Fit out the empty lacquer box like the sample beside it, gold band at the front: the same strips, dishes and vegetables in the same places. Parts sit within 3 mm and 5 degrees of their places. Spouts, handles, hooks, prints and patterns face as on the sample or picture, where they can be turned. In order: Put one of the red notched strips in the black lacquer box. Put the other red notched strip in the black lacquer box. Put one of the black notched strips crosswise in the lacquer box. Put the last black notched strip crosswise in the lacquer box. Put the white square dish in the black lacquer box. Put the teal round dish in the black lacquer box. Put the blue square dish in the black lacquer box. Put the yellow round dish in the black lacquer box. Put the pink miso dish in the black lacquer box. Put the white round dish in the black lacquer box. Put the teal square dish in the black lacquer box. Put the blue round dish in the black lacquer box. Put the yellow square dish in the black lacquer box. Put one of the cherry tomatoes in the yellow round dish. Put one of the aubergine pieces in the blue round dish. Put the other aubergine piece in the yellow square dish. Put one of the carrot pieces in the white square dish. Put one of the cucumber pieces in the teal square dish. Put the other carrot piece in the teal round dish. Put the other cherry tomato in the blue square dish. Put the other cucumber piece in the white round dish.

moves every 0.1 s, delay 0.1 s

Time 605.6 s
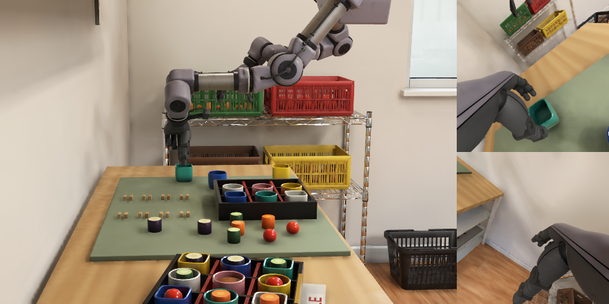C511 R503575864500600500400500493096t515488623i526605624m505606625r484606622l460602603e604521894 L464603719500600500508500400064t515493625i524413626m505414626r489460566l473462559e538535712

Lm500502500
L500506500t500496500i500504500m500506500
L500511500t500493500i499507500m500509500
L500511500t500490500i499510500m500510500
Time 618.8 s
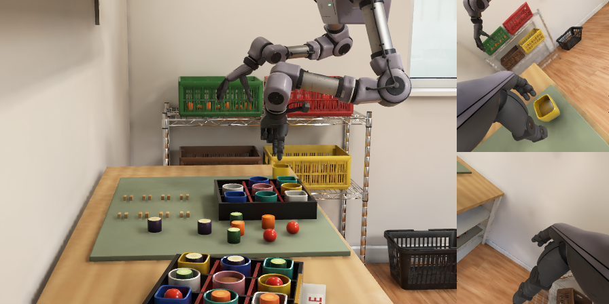C511 R503575865500600500400500493096t515488623i526605624m505606625r484606622l460602603e604521894 L536599719500600500497500400064t515493625i524414625m505413625r489460566l473462559e611549705

L501512502
hold
hold
L500500500
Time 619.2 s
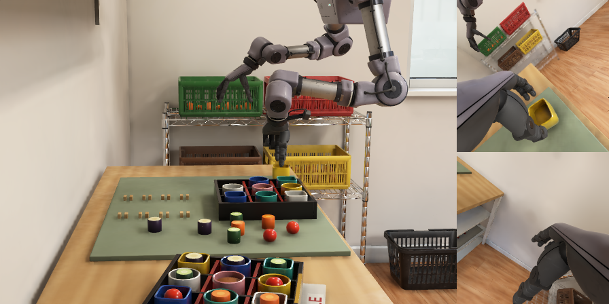C511 R503575864500600500400500493096t515488623i526605624m505606625r484606622l460602603e604521894 L537603720500600499496499400064t515493625i524414625m505413625r489460566l473462559e611549708

L500501500t500499500i500502500m500502500
L500506500t500496500i500505500m500505500
L500511499501500500500t500492500i499508500m500508500
L500511500t500490500i499510500m500510500
L499508500t500491500i500505500m500505500
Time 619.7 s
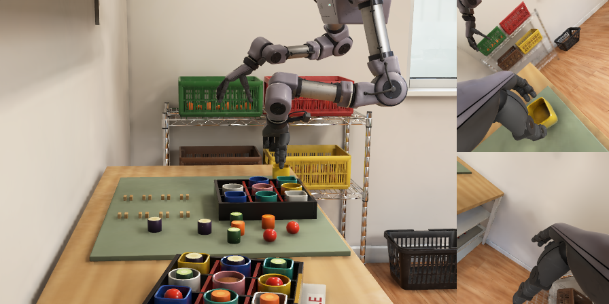C511 R503575864500600500400500493096t515488623i526605624m505606625r484606622l460602603e604521894 L537606720500600500496500400052t515487625i523420625m505420625r489460566l473462559e611549708

L499504500t500501500i500501500m500500501
Lt501496500i500501500m500501500r500500499
Lt501492499i500504500m500504499r500500497l500500498
Lt501488498i500506499m500505498
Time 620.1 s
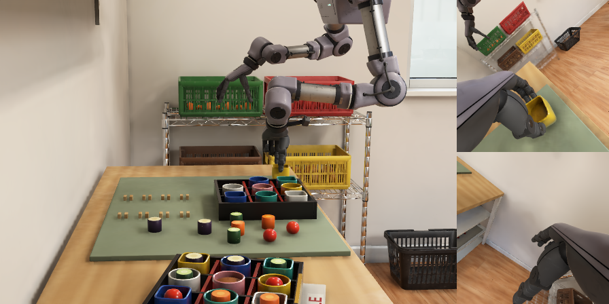C511 R503575864500600500400500493096t515488623i526605624m505606625r484606622l460602603e604521894 L537607720500600500496500400049t515486625i523422626m505421626r489460565l473462559e610549708

Lr500500497l500500497
L501498500t501488498i499507499m500507499r500500497
L500489500l500500498
L500477500r500500497l500500498
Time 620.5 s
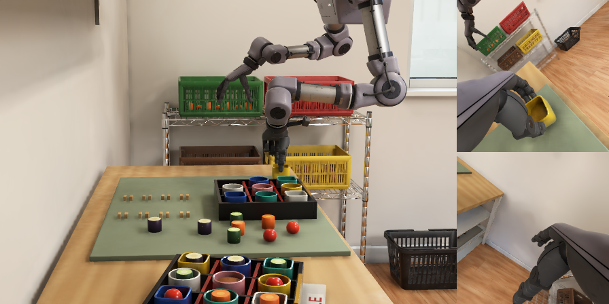C511 R503575864500600500400500493096t515488623i526605624m505606625r484606622l460602603e604521894 L537606720500600500496500400047t515485624i523423625m505422625r489460561l473462556e611549707

L497463497m500506499l500500498
L493456491500499500500r500499497l500499498
L482469476500498500500
L472488462500497500500r500499498l500499498
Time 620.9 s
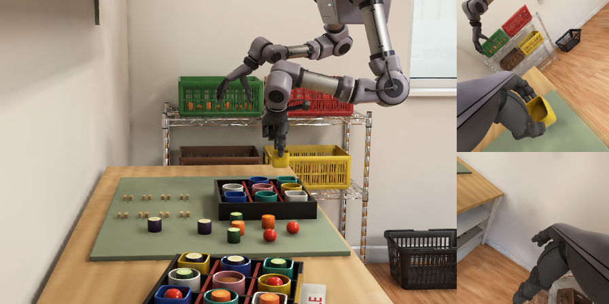C511 R503575864500600500400500493096t515488623i526605624m505606625r484606622l460602603e604520894 L535591717499600500497500400047t515485624i523423625m505423625r488459558l473462554e609547696

L465498454500497500500
L464499453500497500500
L465500454500497500500r500499499l500499499
L465500453500497500500
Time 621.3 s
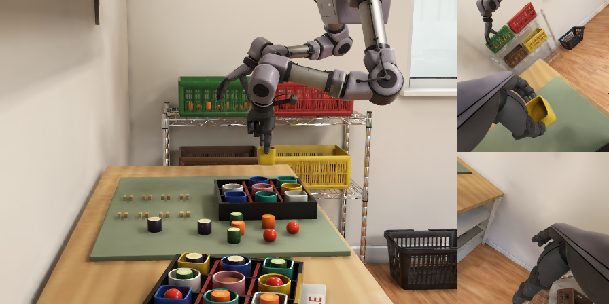C511 R503575864500600500400500493096t515488623i526605624m505606625r484606622l460602603e604520894 L521590699500600500501500400047t515485624i523423625m505423625r488458557l473461552e596541676

L466499454500497500500
L465499454500497500500
L466500455499497501500
L469502459499497501500
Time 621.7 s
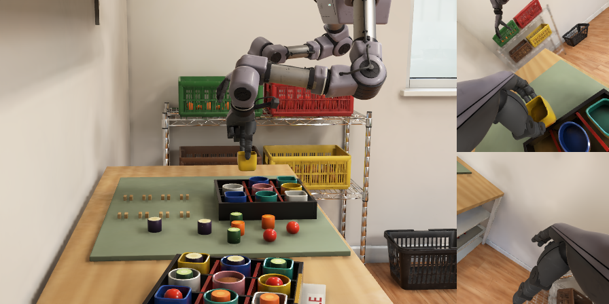C511 R503575864500600500400500493096t515488623i526605624m505606625r484606622l460602603e605521894 L507590679501600501505501400047t515485624i523423625m505423625r488457556l472460551e581536669

L479509472499498500500
L489515486
L497512497500499500500
hold
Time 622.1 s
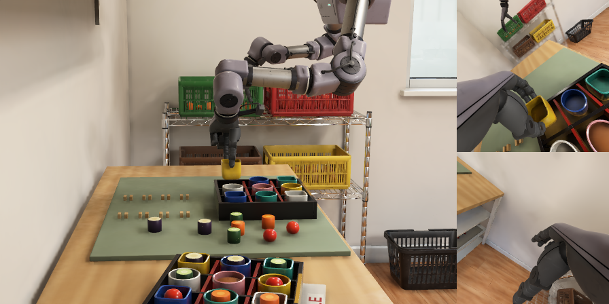C511 R503575864500600500400500493096t515488623i526605624m505606625r484606622l460602603e605521894 L499594669501600501508501400047t515485624i523423625m505423625r488457556l472460551e572536671

L500500499
hold
L500500500499500500500
hold
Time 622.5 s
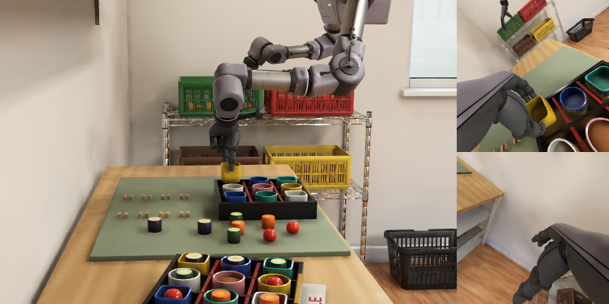C511 R503575864500600500400500493096t515488623i526605624m505606625r484606622l460602603e604521894 L499595669500600500508500400047t515485624i523423625m505423625r488457556l472460551e572536671

hold
L500506500
L500513500
L500519501
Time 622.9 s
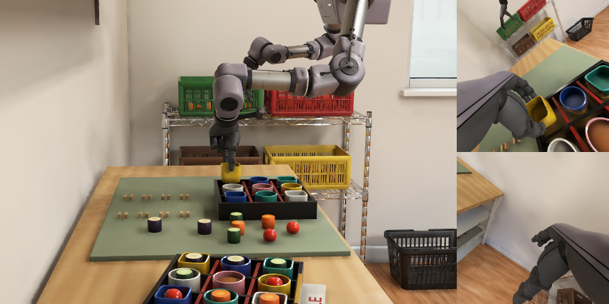C511 R503575864500600500400500493096t515488623i526605624m505606625r484606622l460602603e604521894 L499596669500600500508500400047t515485624i523423625m505423625r488457556l472460551e572536672

L500521501
L501517500500501500500
L500510500
L499505500
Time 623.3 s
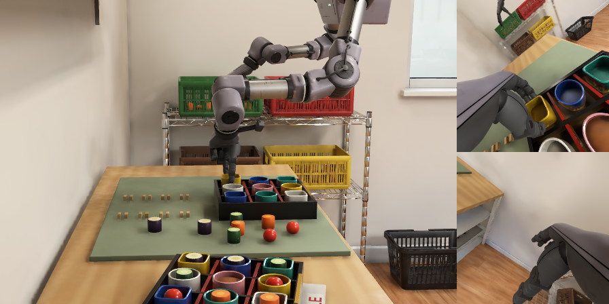C511 R503575864500600500400500493096t515488623i526605624m505606625r484606622l460602603e604521894 L500604669500600500508500400047t515485624i523423625m505423625r488457556l472460551e569538675

hold
hold
hold
L501499499t500494500i500503500m500503499
Lt501500500i500501500m500501500
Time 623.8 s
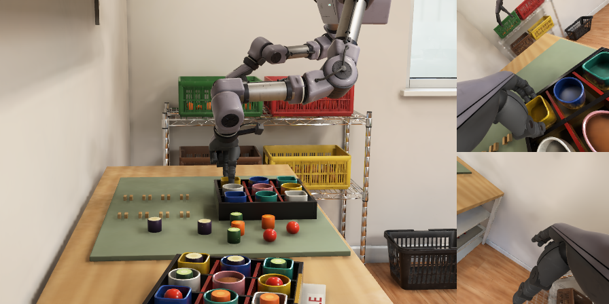C511 R503575864500600500400500493096t515488623i526605624m505606625r484606622l460602603e604521894 L499605669500600500508500400047t515485624i523423625m505423625r488457556l472460551e569538675

Lt500501500i500499500m500499500
L499499500
Lt499500500i500499500m500498500
Lt500501500i500498500
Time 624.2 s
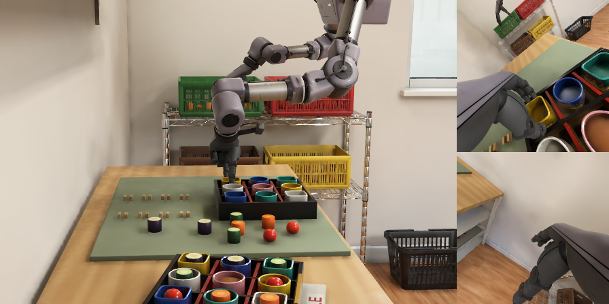C511 R503575864500600500400500493096t515488623i526605624m505606625r484606622l460602603e604521894 L499605669500600500508500400051t515487624i523421625m505421626r488457556l472460551e569538675

Lt500505500i500495500m500495500
L500499500t500506500i501494500m500494500r500502505l500501504
L500493500t500503500r500501505l501502505
L501485500r500501505l501502506
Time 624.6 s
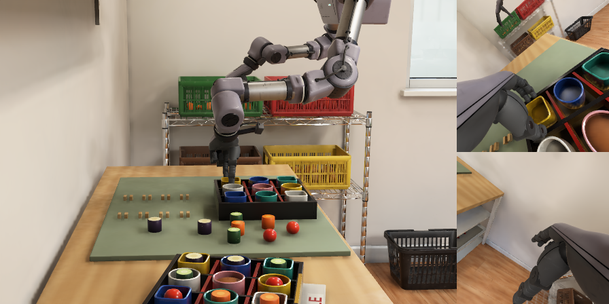C511 R503575864500600500400500493096t515488623i526605624m505606625r484606622l460602603e604521894 L499604669500600500508500400061t515492624i524416625m505416626r488459559l473461553e569537675

L500476500r500501505l500501504
L500472500r500501505l500500503
L500476500
L500483500
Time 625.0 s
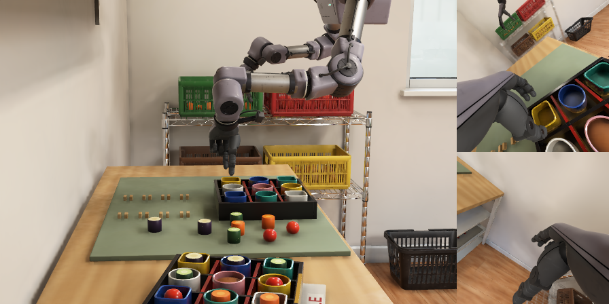C511 R503575864500600500400500493096t515488623i526605624m505606625r484606622l460602603e604520894 L499594669500600500508500400062t515492624i524415625m505415626r489460565l473462559e573535670

L500491501
hold
hold
hold
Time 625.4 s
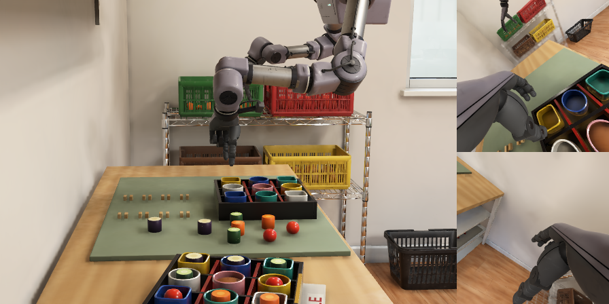C511 R503575864500600500400500493096t515488623i526605624m505606625r484606622l460602603e604521894 L499591669500600500508500400062t515492624i524415625m505415626r489460566l473462559e573535669

hold
Lt500502501i500497501m500505498
Lt500508501i501490501m500519489
Lt500515500i501487501m500537470
Lt501517498i502485498m500534456
Lm500519463
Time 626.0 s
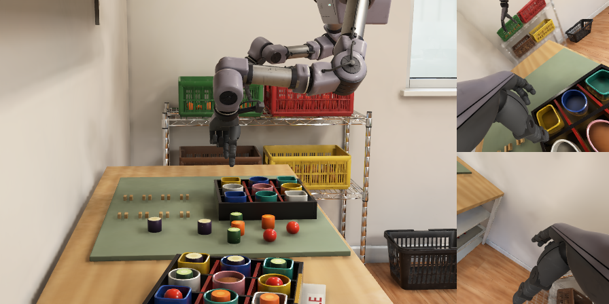C511 R503575864500600500400500493096t515488623i526605624m505606625r484606622l460602603e604521894 L499591669500600500508500400065t514504625i525402627m505446604r489460566l473462559e573535669

hold
Lm500501493
hold
L501500498t500499500i500499499
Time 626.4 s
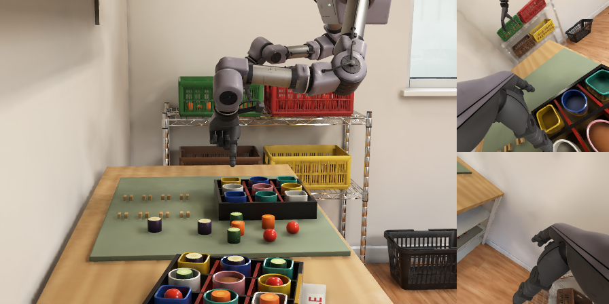C511 R503575864500600500400500493096t515488623i526605624m505606625r484606622l460602603e604521894 L499591669500600500508500400069t515512623i525400626m505457575r489460566l473462559e573535669

L508500491t500496501i500502500
L516500481t500492501i500505499
L527500469t499490501i499506499
L533500460t500489500
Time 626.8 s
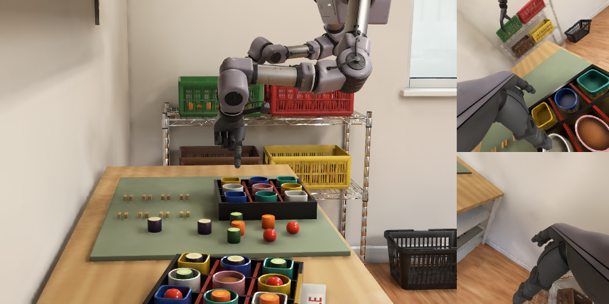C511 R503575864500600500400500493096t515488623i526605624m505606625r484606622l460602603e604520894 L505591662500600500508500400057t515504624i525407626m505457574r489460566l473462559e579531663

L538500456t500490496i500505497
L538500456t500490491i499507493
L538500457t500490487i500509488
L536500458t500492489i500509487
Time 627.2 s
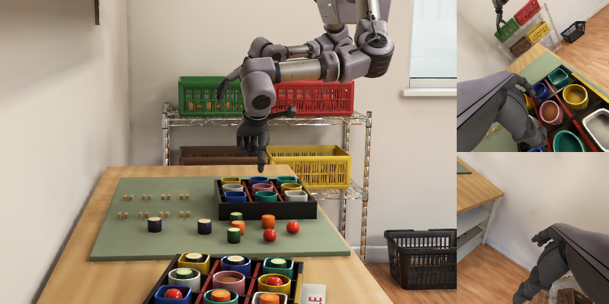C511 R503575864500600500400500493096t515488623i526605624m505606625r484606622l460602603e604520894 L521591644500600500508500400037t515489616i524417619m505457574r489460566l473462559e589518651

L528499468t500496493i500504493
L519500478t500499499i500501499
L510500489500500500500t500497499i500503500m500500499r500500499
Lt500499499i500501498m500499500r500500501
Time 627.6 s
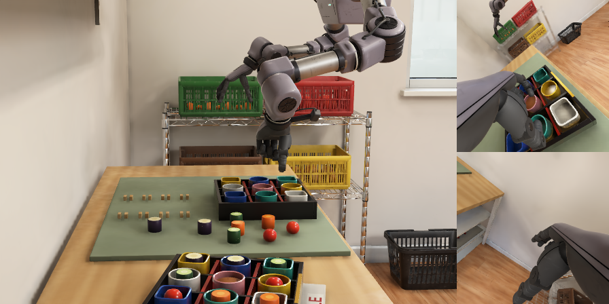C511 R503575864500600500400500493096t515488623i526605624m505606625r484606622l460602603e604520894 L530591634500600500508500400031t516485610i524422612m505457574r489460566l473462559e592512646

L500500500t500499500i500501500m500499500r500500501
Lt500497499i500503499m500500499r500500499l500500499
Lt500494499i499506499m500500497r500500497l500500497 B500501500
Lt500494498 B502508500
Lt500501499i500499499m500500502r500500501l500500501 B506520500
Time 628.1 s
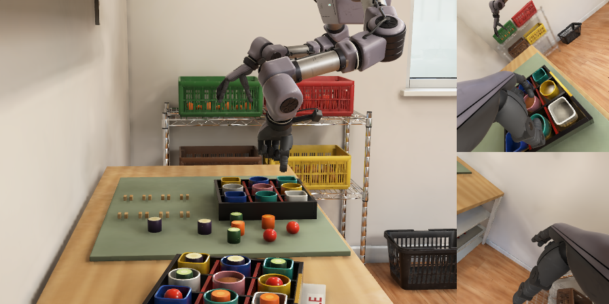C511 R503575864500600500400500493096t515488623i526605624m505606625r484606622l460602603e604521893 L530591634500600500508500400023t516480609i523427610m505456572r489460564l473462557e592512645

Lt500505500i501495500l500500503 B510535501
Lr500500502 B512547501
B515556501
B516560500
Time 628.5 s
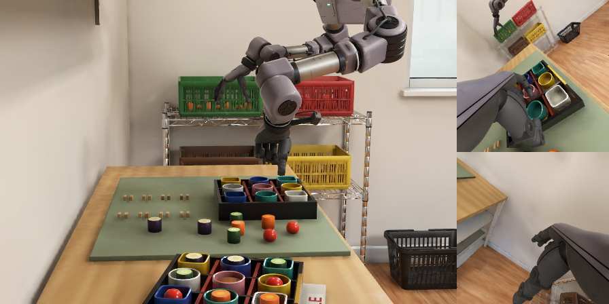C511 R500575849500600500400500492096t515488623i526605624m505606625r484606622l460602603e601520875 L528591619500600500508500400029t516483608i524423610m505456574r489460566l473462560e589512628

B517562501
B516558501
B514551501
B511540500
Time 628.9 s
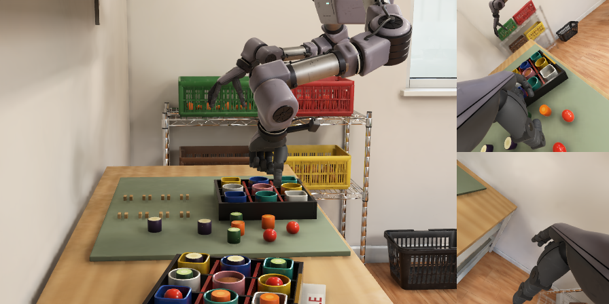C511 R495575823500600500400500492096t515488623i526605624m505606625r484606622l460602603e596521851 L523591593500600500508500400029t516484608i524423610m505456575r489460566l473462560e585512603

B507527500
B503513500
hold
hold
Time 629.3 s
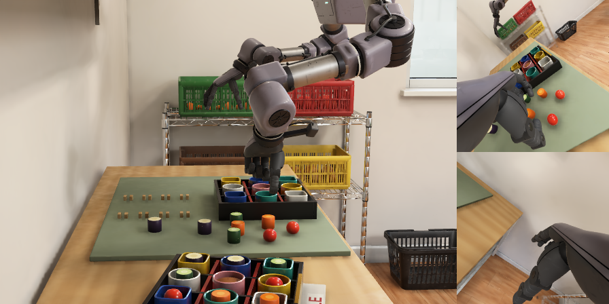C511 R493575812500600500400500492096t515488623i526605624m505606625r484606622l460602603e594521843 L521591582500600500508500400029t516484608i524423610m505456575r489460566l473462560e583512595

hold
hold
hold
L499510500500496500500
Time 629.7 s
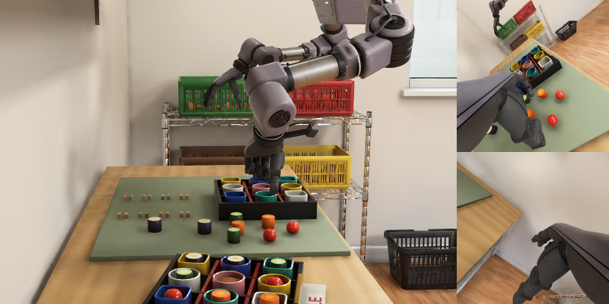C511 R493575813500600500400500492096t515488623i526605624m505606625r484606622l460602603e594521843 L521591583500600500508500400029t516484608i524423610m505456575r489460566l473462560e583512596

L499522500500492500500
L498535501500487500500
L497540501500484500500
L498536501500486500500
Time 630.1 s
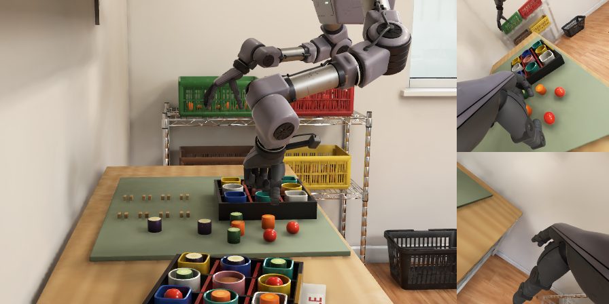C511 R493575813500600500400500492096t515488623i526605624m505606625r484606622l460602603e594521843 L521601583500600500521500402029t516484608i524423610m505456575r489460566l473462560e580520601

L499526501499490500500
L499513500499495500500
hold
hold
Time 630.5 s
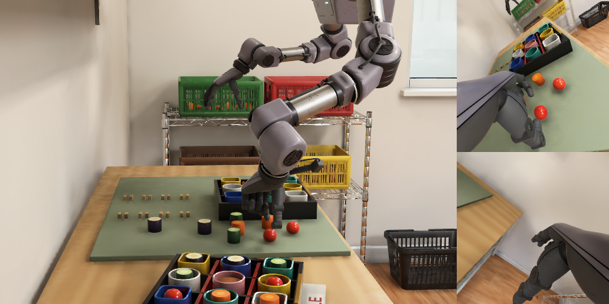C511 R493575813500600500400500492096t515488623i526605624m505606625r484606622l460602603e594521843 L520611583500600500533500406029t516484608i524423610m505456575r489460566l473462560e578524604

hold
hold
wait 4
L500510500t500497500i500504500
L500519500t500496500i500505500
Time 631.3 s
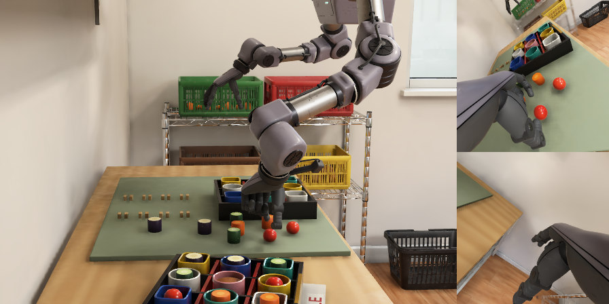C511 R493575813500600500400500492096t515488623i526605624m505606625r484606622l460602603e594521843 L520612583500600500533500406028t516483608i524424610m505456575r489460566l473462560e577524605

L499518502t500495500i500505500
L499510501t500495500i500505500
L500504500i500505500
Lt500497500i500505500
